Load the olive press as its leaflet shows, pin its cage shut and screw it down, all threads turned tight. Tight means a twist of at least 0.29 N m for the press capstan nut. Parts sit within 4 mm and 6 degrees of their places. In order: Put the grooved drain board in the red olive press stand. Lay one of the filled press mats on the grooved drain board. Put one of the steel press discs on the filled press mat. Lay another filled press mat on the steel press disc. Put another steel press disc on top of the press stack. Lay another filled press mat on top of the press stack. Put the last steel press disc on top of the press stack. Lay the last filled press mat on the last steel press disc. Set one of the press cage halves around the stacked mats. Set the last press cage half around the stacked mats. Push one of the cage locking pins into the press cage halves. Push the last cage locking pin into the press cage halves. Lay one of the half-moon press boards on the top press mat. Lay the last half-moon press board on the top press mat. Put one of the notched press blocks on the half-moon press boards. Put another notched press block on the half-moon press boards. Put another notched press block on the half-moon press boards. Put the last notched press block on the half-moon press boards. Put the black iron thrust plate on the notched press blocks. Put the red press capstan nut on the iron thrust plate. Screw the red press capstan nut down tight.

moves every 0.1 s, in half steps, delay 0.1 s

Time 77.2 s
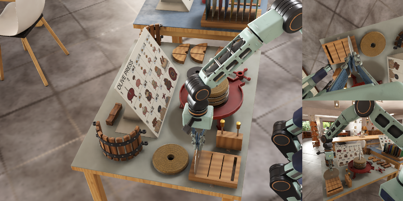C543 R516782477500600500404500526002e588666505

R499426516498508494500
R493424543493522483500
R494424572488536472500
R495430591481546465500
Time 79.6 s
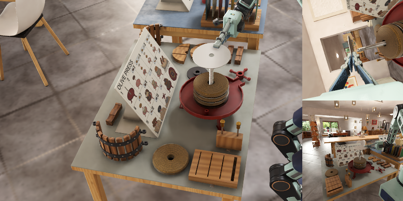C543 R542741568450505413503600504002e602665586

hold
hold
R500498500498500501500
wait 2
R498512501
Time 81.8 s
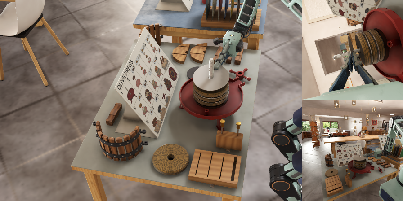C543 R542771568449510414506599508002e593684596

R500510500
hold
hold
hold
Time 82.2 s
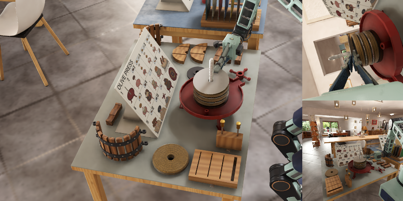C543 R542773568449511414506599509002e593684596

R500498500500500500510
R500496500500500500504
hold
hold
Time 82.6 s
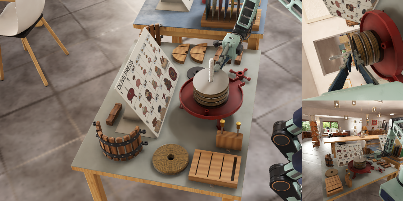C543 R542772568449511414506599509010e593684596

hold
hold
hold
R510498515e499504503
R520496532
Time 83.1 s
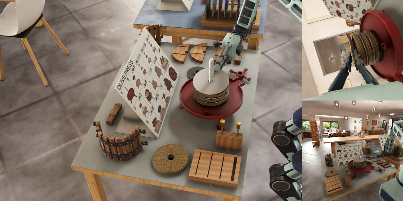C543 R542772568449511414506599509010e593684596

R526494541
R524488542500498500500
R516472530504492499500
R501452509511484498500
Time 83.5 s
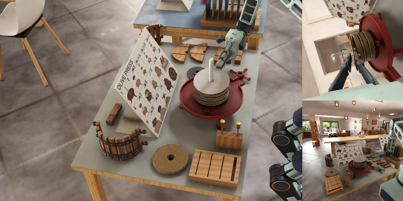C543 R547770576451511414506599509010e596683598

R480432478523466494500
R462418451533450495540
R448422431539440497540
R441432424543436502540
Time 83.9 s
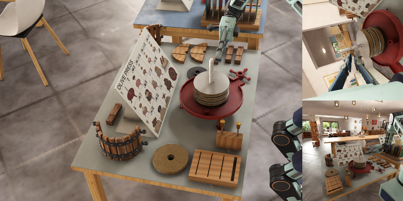C543 R542755570477530407504595530014e593670582

R437448419545436508540e460476406
R436462418542436515540
R435480416538436520540
R433494417536438524540
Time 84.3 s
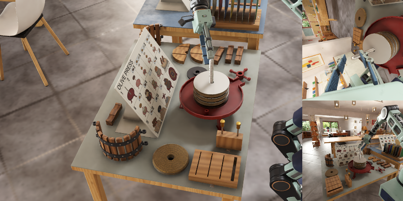C543 R528745552517559421475580554066e583668564

R432506416532438529540
R430518412529436536540
R431536414523436540536
R431548414518438541500
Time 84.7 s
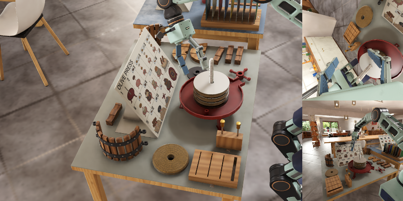C543 R513747534532581451433556548123e575674548

R431564417512440543500
R433578420507442542500
R437590427503446539500e483530446
R442602430499452537500
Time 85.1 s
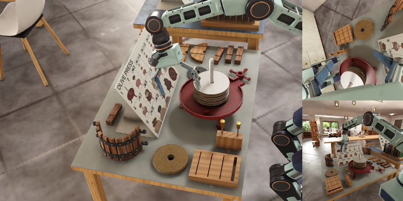C543 R499762516523593470405528514138e569682535

R448612439497456534500
R456616450495464528500
R466620461493472522500
R475618471494480516500
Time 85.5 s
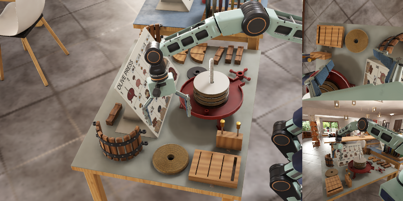C543 R489785503511596474402507483138e564693530

R485594486495488511500
R495562496497496507500
R498530501
R501512502
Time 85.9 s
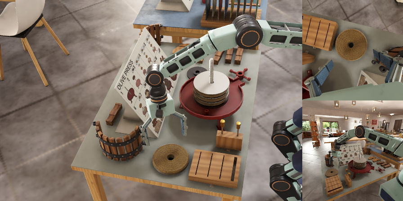C543 R486803499507596472403500474138e561701530

hold
hold
hold
hold
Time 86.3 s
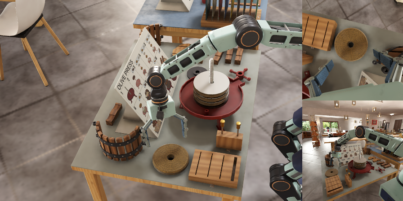C543 R486803500507596472403500475138e561700530

R499518498
R499536496502498499500
R501548494
R503548493
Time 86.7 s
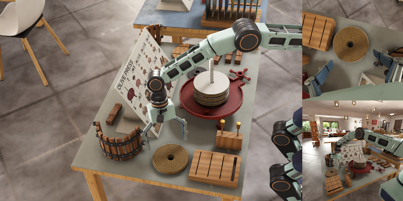C543 R486810499508596473403501474138e560705529

R503544493
R502536492
R502522489
R503510486
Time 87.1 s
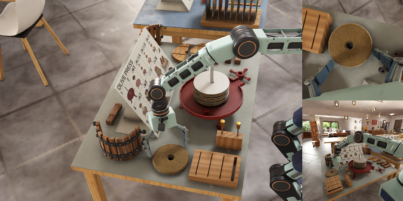C543 R487817497508596473403500474138e559710528

R503504491
hold
hold
R500500500500500500460
R500500500500500500460
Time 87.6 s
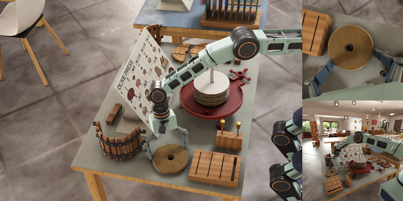C543 R487818496508596473403500474138e559710528

R500500500500500500460
R500500500
R500502500500500500490
R502502499500500500490
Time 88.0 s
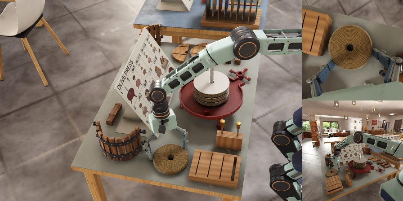C543 R487817496507596473403500474131e559710528

R502504499500500500490
R502504499500500500490
R502504499500500500490
hold
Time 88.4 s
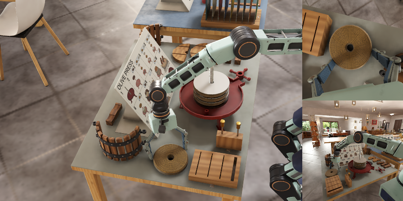C543 R487817496507596473403500474130e559710528

hold
R502482499
R501456502
R502416506500502500500e518438498
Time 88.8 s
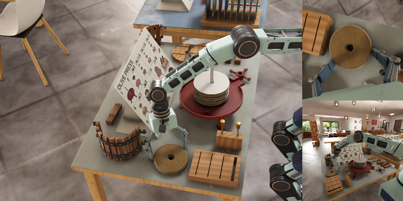C543 R487814496507596473403500474129e560706528

R510390515500504500500
R519378524500506500500
R525378533499508498500
R531384542499508498500
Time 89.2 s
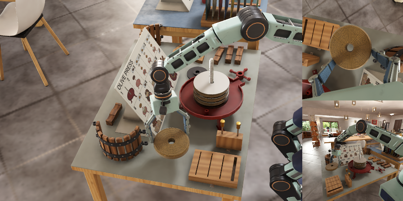C543 R491789501505596473402499479129e567686530

R537390547499510498490
R543396555499512498500
R545400561501514497500
R548404566501514497500e561430521
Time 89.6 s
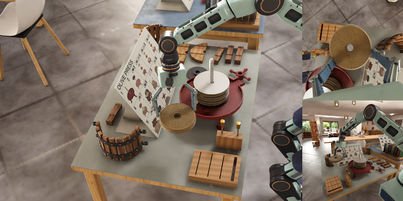C543 R499767512503596473401499487128e579667536

R553408570499516498500e565434521
R558416574499516498500e567438524
R562424579499518498500e569444526
R563432585499518498500
